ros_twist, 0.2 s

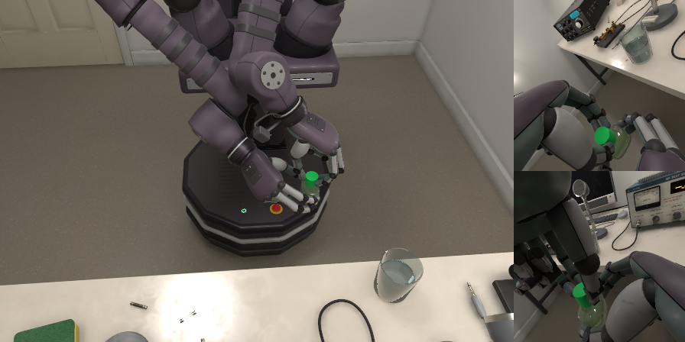R 587 69 45, -5 80 -60, 100 8 2, 46, tips 15 10 140, 24 71 141, 6 71 141, -10 37 57, -23 36 52. L 586 73 84, 0 0 -100, -32 -95 0, 18, tips 15 -25 139, 24 -57 140, 7 -59 140, -9 -37 57, -23 -35 52. Camera 1140 -81 716, -68 5 -74, 7 100 0

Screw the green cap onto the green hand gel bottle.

right_twist: {linear: {x: 0.000, y: 0.000, z: 0.000}, angular: {x: 0.00, y: 0.00, z: 0.00}}
right_gripper: {position: 0.031}
right_thumb: {thumb_x: 0.000, thumb_y: 0.000, thumb_z: 0.000}
right_index: {index_x: 0.000, index_y: 0.000, index_z: 0.000}
right_middle: {middle_x: 0.000, middle_y: 0.000, middle_z: 0.000}
right_ring: {ring_x: 0.000, ring_y: 0.000, ring_z: 0.000}
right_little: {little_x: 0.000, little_y: 0.000, little_z: 0.000}
left_twist: {linear: {x: 0.002, y: -0.001, z: -0.001}, angular: {x: 0.02, y: 0.02, z: -1.95}}
left_gripper: {position: 0.003}
left_thumb: {thumb_x: 0.000, thumb_y: 0.000, thumb_z: 0.000}
left_index: {index_x: 0.000, index_y: 0.000, index_z: 0.000}
left_middle: {middle_x: 0.000, middle_y: 0.000, middle_z: 0.000}
left_ring: {ring_x: 0.000, ring_y: 0.000, ring_z: 0.000}
left_little: {little_x: 0.000, little_y: 0.000, little_z: 0.000}
